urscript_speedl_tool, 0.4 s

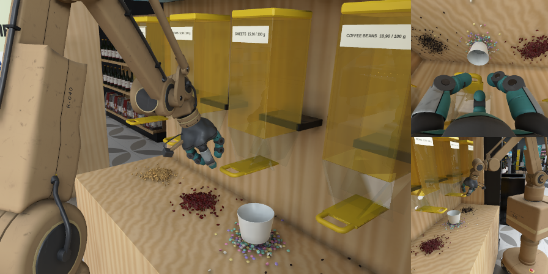R 17 326 846, 43 89 17, -14 -13 98, 32, tips 0 -26 120, 23 13 120, -23 13 120. Camera 1361, 0 30 95, 100 -1 0

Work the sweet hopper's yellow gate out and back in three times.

speedl(in_tool([-0.048, -0.057, -0.008, -0.08, 0.17, 0.03]), a=5)
rq_move(195)
set_thumb([0.000, 0.000, 0.000])
set_index([0.000, 0.000, 0.000])
set_middle([0.000, 0.000, 0.000])
